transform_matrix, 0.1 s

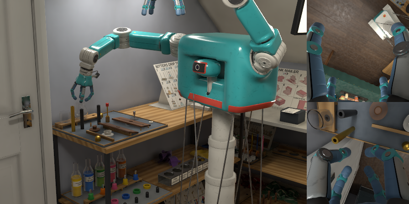R 488 -459 1050, 12 -25 -96, 37 91 -19, 36, tips 0 -25 123, 25 0 123, 0 25 123, -25 0 123. L 500 241 1467, 0 0 -100, 0 -100 0, 126, tips 0 73 123, 73 0 123, 0 -73 123, -73 0 123. Base. Camera 1245 1300 1493, -54 -81 -24, -83 55 0
right matrix: -0.920 0.372 0.119 0.488 0.336 0.909 -0.247 -0.459 -0.200 -0.188 -0.962 1.050; gripper: 0.036; thumb: 0.000 -0.025 0.123; index: 0.025 0.000 0.123; middle: 0.000 0.025 0.123; ring: -0.025 0.000 0.123
left matrix: 1.000 0.001 0.003 0.500 0.001 -1.000 -0.003 0.241 0.003 0.003 -1.000 1.467; gripper: 0.126; thumb: 0.000 0.073 0.123; index: 0.073 0.000 0.123; middle: 0.000 -0.073 0.123; ring: -0.073 0.000 0.123
base: 0.000 0.000 0.000

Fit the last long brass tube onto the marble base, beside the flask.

right matrix: -0.926 0.367 0.087 0.494 0.347 0.919 -0.186 -0.481 -0.148 -0.142 -0.979 1.048; gripper: 0.037; thumb: 0.000 -0.025 0.124
left matrix: 1.000 0.001 0.000 0.503 0.001 -1.000 -0.002 0.240 0.000 0.002 -1.000 1.465
base: 0.000 -0.001 0.004
